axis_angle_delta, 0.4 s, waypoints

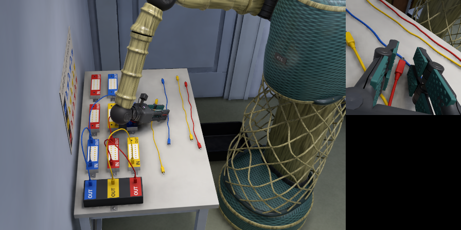R 614 -239 33, -89 -3 -45, -4 100 0, 26. Camera 1385 810 1219, -46 -58 -68, -81 59 4

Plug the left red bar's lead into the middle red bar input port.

position: 0.0 0.0 0.0; gripper: 0.0
